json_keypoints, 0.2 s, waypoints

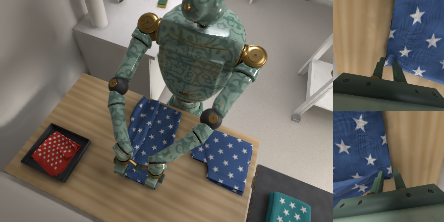R 628 -127 34, 24 2 -97, 97 7 24, 26. L 626 26 30, 24 0 -97, -97 4 -24, 24. Base. Camera 807 118 1090, -48 -15 -86, -38 92 5
{"right": {"points": [599.8, -129.1, 150.1, 606.0, -128.7, 28.0, 650.9, -125.4, 39.2]}, "left": {"points": [597.1, 26.2, 146.4, 605.2, 26.6, 24.7, 647.6, 24.9, 35.4]}, "base": [0.0, 0.0, 0.000]}

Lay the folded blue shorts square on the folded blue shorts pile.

{"right": {"points": [596.7, -129.3, 171.4, 602.9, -129.0, 49.4, 647.9, -125.7, 60.5]}, "left": {"points": [596.0, 27.2, 168.9, 602.1, 26.7, 46.8, 647.5, 25.0, 58.0]}, "base": [0.2, 0.0, 0.000]}
